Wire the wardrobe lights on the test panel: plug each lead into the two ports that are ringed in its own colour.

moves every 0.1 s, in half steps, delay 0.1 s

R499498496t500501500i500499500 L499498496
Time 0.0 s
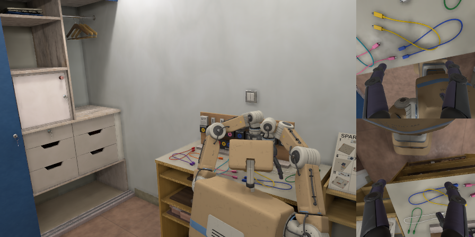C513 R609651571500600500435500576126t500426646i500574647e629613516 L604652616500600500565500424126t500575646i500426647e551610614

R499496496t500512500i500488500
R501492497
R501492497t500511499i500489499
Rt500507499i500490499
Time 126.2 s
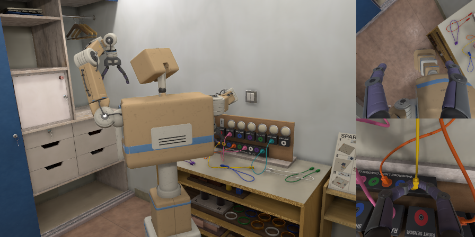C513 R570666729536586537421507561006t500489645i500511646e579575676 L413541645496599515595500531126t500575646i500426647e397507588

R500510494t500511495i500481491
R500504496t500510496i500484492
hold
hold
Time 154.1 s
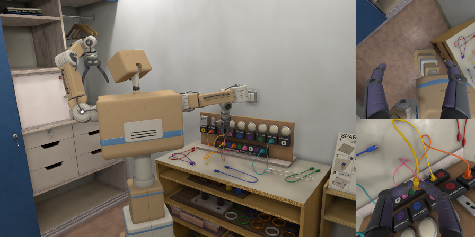C513 R568641709496593537455466582006t500489645i500511646e586564633 L376541676496599515595500531126t500575646i500426647e360507619

R417494600510468503500t500516493i500475487
R413496601505470496500t500510496i500483492
R414496599499470492500
R426496585494476485500
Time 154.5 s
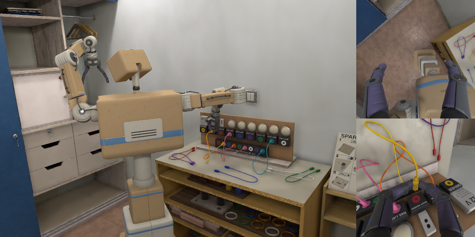C513 R552641728489592538439464570007t500488645i500511646e584570659 L376541676495599515595500531126t500575646i500426647e360507619

R439496567490480480500
R445498556489484478500t500514494i500480490e439514617 Le501502502
R453502551489488477500t500517492i500476487e431484607 Le501504504
R462500550491490471500t500519490i500472484e421462598 Le500504504
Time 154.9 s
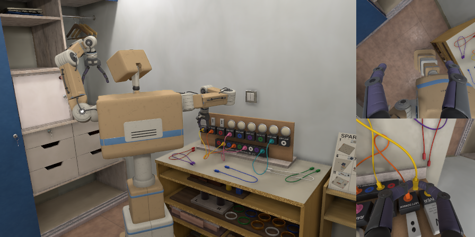C513 R539641743496595529425478562007t500488645i500511646e572572684 L376541676495599515595500532126t500575646i500426647e360507619

R470504549491494471500t500522488i500468481e414462588
R481518544492496475500t500525486i500465477e420474570
R494528535494498481500e437486548
R502522521498500490500e462498528
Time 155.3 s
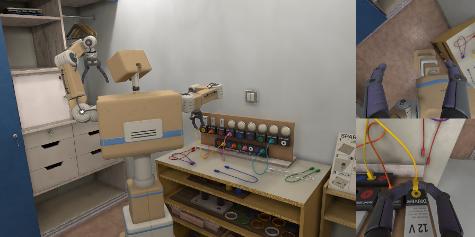C513 R535645753514596523420498560006t500488645i500511646e556566699 L376541676496599515595500532126t500575646i500426647e360507619

R505514507e485498510
R504508499t500521489i500469481
R500502500t500515493i500477488
Rt500510496i500483493
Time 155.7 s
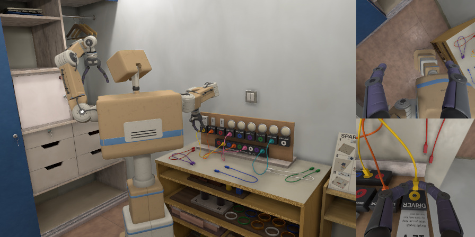C513 R536648756516596522420500560007t500488645i500511646e555566700 L376541676495599515595500531126t500575646i500426647e360507619

Re491492506
Ri500483492
hold
hold
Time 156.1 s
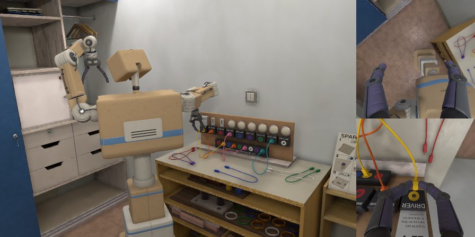C513 R536648756516596522420500560008t500487646i500512646e554565700 L376541676496599515595500532126t500575646i500426647e360507619

hold
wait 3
R498496494
hold
hold
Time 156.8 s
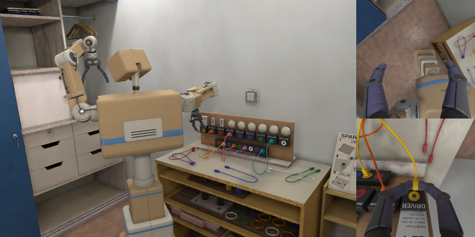C513 R536648756516596522420500560008t500487646i500512646e554565700 L376541676496599515595500531126t500575646i500426647e360507619

R507494506498502501500
R514494514496504501500
R514496514
R511496511
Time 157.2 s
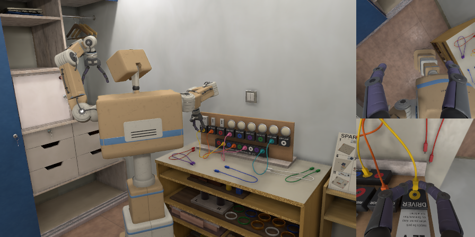C513 R538648758516597520421500561008t500487646i500512646e553565701 L376541676496599515595500531126t500575646i500426647e360507619

R507496508
R507496506
R504496505
R504496505
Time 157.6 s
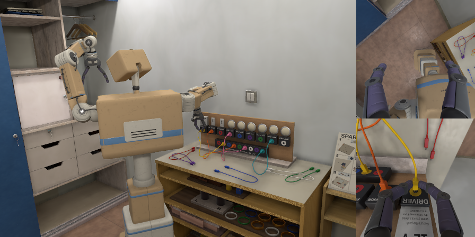C513 R540648760516597520421500561008t500487646i500512646e552565702 L376541676496599515595500531126t500575646i500426647e360507619

R504496505
R503496503t500513494i500481491
R506498504t500515493i500478489
R507498506t500518491i500474486
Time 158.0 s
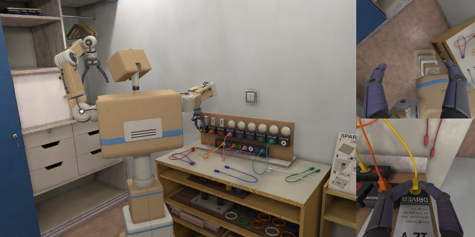C513 R540648761516597520421500561007t500488645i500511646e552565702 L376541676496599515595500531126t500575646i500426647e360507619

R510498509t500520490i500471483
R513498510t500522488i500467480
R511500511t500524486i500465477
R510500509
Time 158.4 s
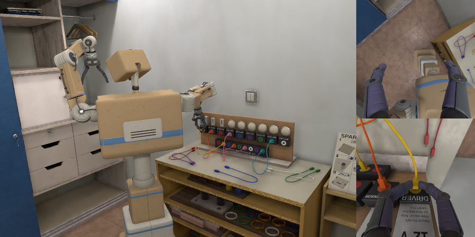C513 R541648762515597519421500561007t500488645i500511646e551565703 L375541675496599515595499531126t500575646i500426647e360507619

Rt500524486
hold
hold
hold
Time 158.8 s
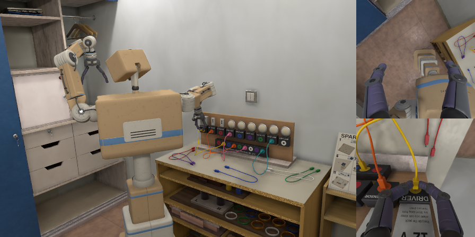C513 R541648762516597519421501561006t500489645i500511645e550565703 L375541676496599515595499531126t500575646i500426647e360507619

hold
hold
hold
hold
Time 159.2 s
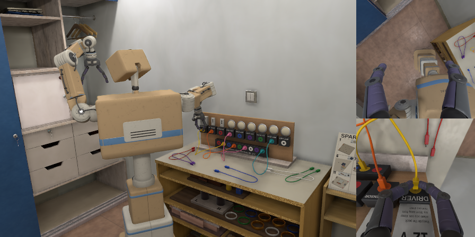C513 R541648762516597519421501561006t500489645i500511645e550565703 L375541676496599515595499531126t500575646i500426647e360507620

R513500510
R513502512
hold
hold
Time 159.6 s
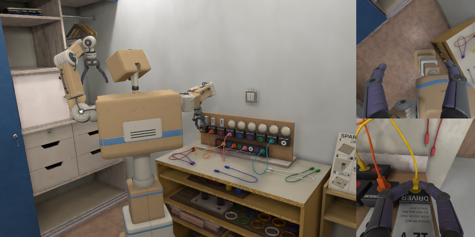C513 R541649763516597519421501561006t500489645i500511645e550566703 L375541676496599515595499531126t500575646i500426647e360507620

hold
hold
hold
hold
R508498503t500513494i500480491
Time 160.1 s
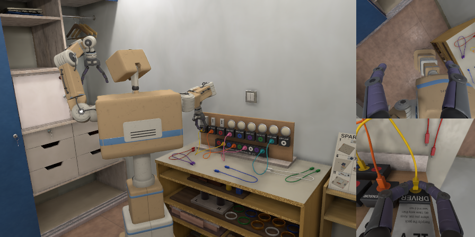C513 R541649763516597519421501561006t500488645i500511645e550566703 L375541676496599515595499531126t500575646i500426647e360507620

R504498499t500499500i500499500
R501498497t500498500i500502500
R500498496t500496500i500504500
R500498494t500495500i500506500
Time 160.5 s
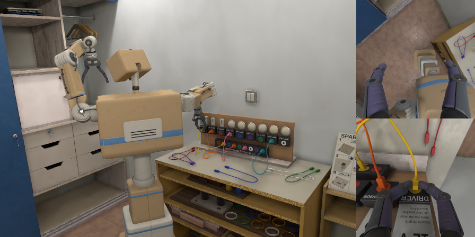C513 R541649763516597520421500561012t500485645i500514646e551565702 L376541676496599515595500532126t500575646i500426647e360507619

R496494489t500501500i500495499
R486478480501496504500t500513496i500480492
R480462467506490509500t500523490i500467483
R489456446507476519500t500522489i500468481
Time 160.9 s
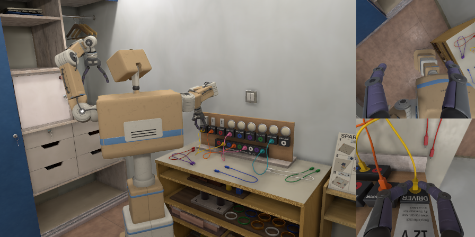C513 R539645759512597522419497559000t500493642i500504642e556564699 L376541676496599515595500531126t500575646i500426647e360507619

R505456427510462526500t500516492i500476486
R526472408514454525500i500476485
R542492395514450520500t500497504i500506505
R550500383516446513500t500501500i500496499e578566349
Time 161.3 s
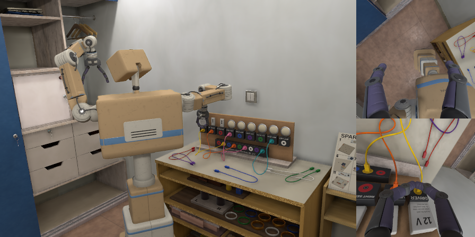C513 R545640739485594532406477525000t500492645i500505644e579570674 L376541676496599515595500531126t500575646i500426647e360507619

R548502382516446507500t500497502i500505503e553566346
R547508376515448500500e533546345
R549514379514452497500i500504502e515506354
R553522380512452491500t500500501e502490364
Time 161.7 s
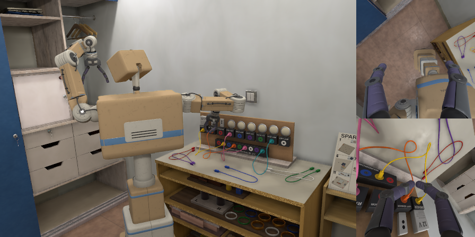C513 R554642716474590535404476490002t500490645i500508646e587579641 L376541676496599515595500532126t500575646i500426647e360507619

R551528385510452487500
R548536388509452486500
R546540389507452484500
R546542387506454483500e472496419
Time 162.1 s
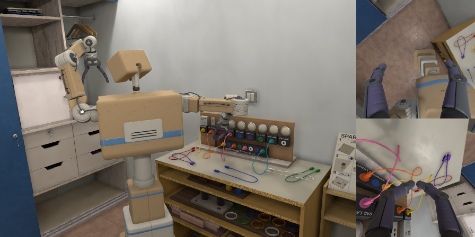C513 R565650692471590532411487456002t500490646i500509646e583578617 L376541676496599515595500531126t500575646i500426647e360508619

R544548390505454481500e467498429
R539566403506458483500
R529578426503468486500e489494477
R518574454501480491500e500494500
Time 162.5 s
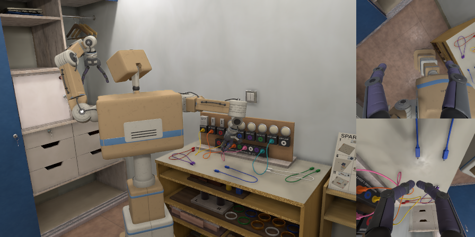C513 R573664672473592527427499432002t500490646i500509646e578577605 L376541676496599515595500532126t500575646i500426647e360507620

R508556482500492496500e508496514
R500538496e509498516
R497520499e507498512
R497508499e504494509
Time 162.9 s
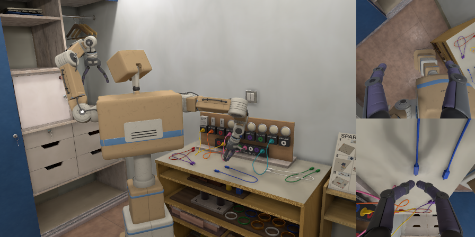C513 R574674670473593527430500429002t500490646i500509646e580577608 L376541676496599515595500531126t500575646i500426647e360508620

R499504496e506492509
hold
hold
hold
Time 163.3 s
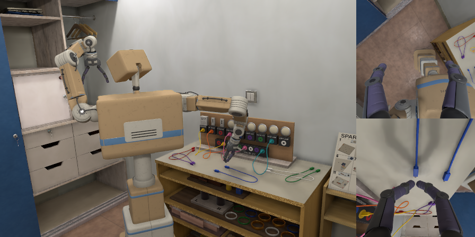C513 R574675670474593526430500429002t500490646i500509646e580576609 L376541676496599515595500531126t500575646i500426647e360507620

hold
hold
R498498501
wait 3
R500510496
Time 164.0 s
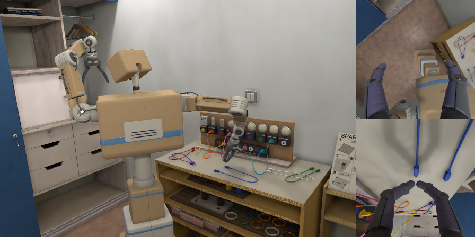C513 R574675670474593527429500429002t500490646i500509646e580576609 L376541676496599515595500531126t500575646i500426647e360507620

R503524492
R503524492500502500500
R502516493t500494500i500506500
R500506496t500491500i500509500
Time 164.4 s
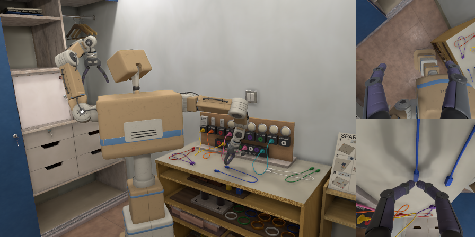C513 R575680669473593527429500430004t500489646i500510646e580579610 L376541676496599515595500531126t500575646i500426647e360507620

hold
hold
hold
hold
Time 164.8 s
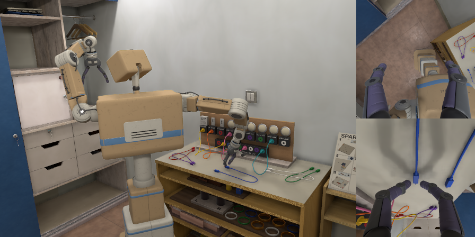C513 R575680669474593527429500430020t500481646i500518646e580579610 L376541676496599515595500531126t500575646i500426647e360507620

R499498498
R499508498
R499518496
R499518498
R499512498
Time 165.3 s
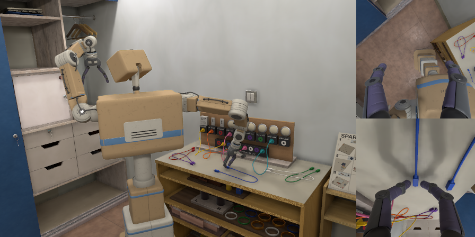C513 R575684669473593527429500430020t500481646i500518646e581581611 L376541676496599515595500531126t500575646i500426647e360507620

R499504498
hold
Rt500505500i500496500
hold
Ri500496500
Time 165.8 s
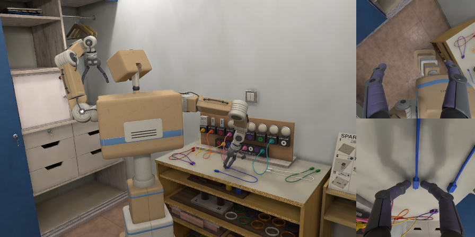C513 R575684669474593527429500430015t500485646i500516646e581581611 L376541676496599515595500531126t500575646i500426647e360507620

Rt500505500i500495500
Rt500505500
Rt500501500i500499500
Rt500510495i500485493
Rt500519489i500471484
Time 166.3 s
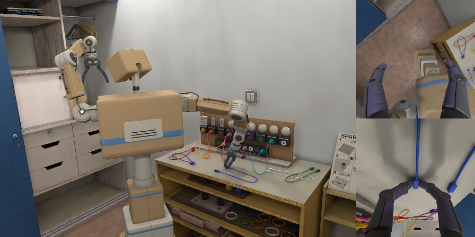C513 R575684669474593527429500430011t500487647i500514647e581581611 L376541676496599515595500531126t500575646i500426647e360507620

Rt500526485i500463476
Rt500520490i500470483
Rt500513494i500478489
Rt500509496i500483492
Rt500510496
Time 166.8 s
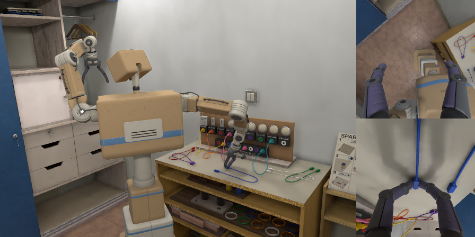C513 R575684669474593527429500430007t500489645i500512646e581582611 L376541676496599515595500531126t500575646i500426647e360507620

R499492498
R499468498
R499440498498502501500
R499414503494510500500e497450486
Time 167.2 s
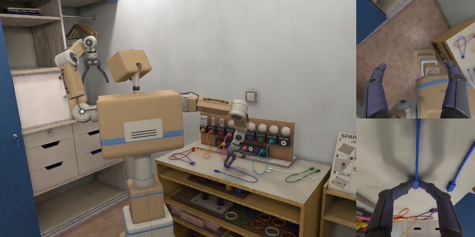C513 R575680669474593527429500430008t500488645i500512646e580577610 L376541676496599515595500531126t500575646i500426647e360507620

R501402508490522502500t500514493i500479490e495450487
R507406517486538501500t500517492i500475488
R511416528484552502500t500519490i500472484
R517424543489562500500t500521489i500469482
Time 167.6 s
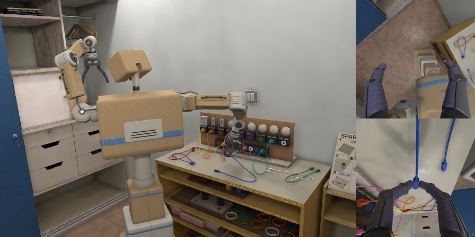C513 R577661672479595523415494447007t500488645i500512646e580567609 L376541676496599515595500532126t500575646i500426647e360507620

R524428555496566500500t500523487i500466479
R528434564501570497500t500524486i500464477e510496524
R529442568507570495500
R532448575509572494500
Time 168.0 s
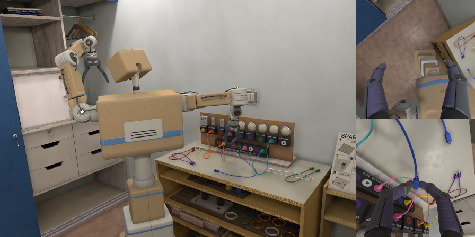C513 R584645686495595529400495500006t500489645i500512646e582565614 L376541676495599515595500532126t500575646i500426647e360507620

R535460577509572494500
R538484580510572492500t500521488i500467480
R537508578510568492500t500524487i500464477
R530524559506550493500
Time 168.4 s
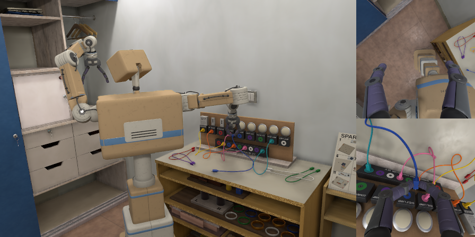C513 R592642704516593532413498549006t500489645i500512646e586564630 L376541676496599515595500531126t500575646i500426647e360507620

R520530535502530495500
R510524515500514496500
R504514505
R502506499t500518491i500470484
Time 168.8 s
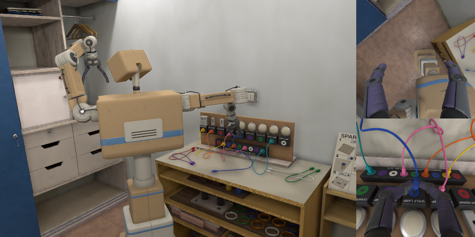C513 R596648709523593530421500561006t500489645i500512646e587566638 L376541676496599515595500531126t500575646i500426647e360507619

R502502499t500512495i500479490
Rt500510496i500483492
R499498498
hold
